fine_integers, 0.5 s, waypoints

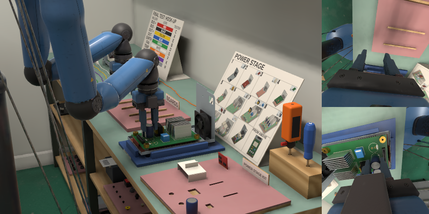R 374 13 92, 0 0 -100, -100 0 0, 28. L 368 252 137, 0 0 -100, 100 0 0, 50. Base. Camera -138 -1462 704, 33 88 -33, 93 -36 -3
37379,1302,9154,-22172,22231,27,2836,36828,25175,13657,-22195,-22215,7,5013,0,0,0

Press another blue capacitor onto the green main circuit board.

37401,1334,8184,-22183,22228,26,1636,36846,25175,13656,-22195,-22215,5,5013,10,-7,-1
